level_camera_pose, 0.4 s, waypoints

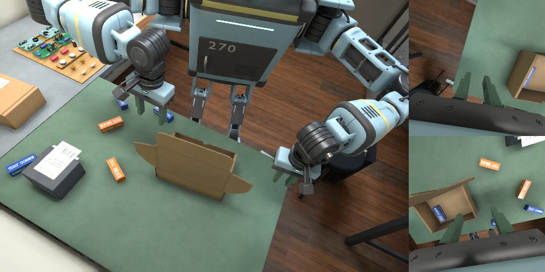R -85 535 433, -3 100 -5, -88 0 47, 58. L 306 632 303, 0 100 0, -94 0 34, 26. Base. Camera 777, 10 82 57, 99 -12 0
R479634358497600495412500547058 L576658326500600500406500534026 B500500500

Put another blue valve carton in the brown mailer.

R440618358495600493418500557058
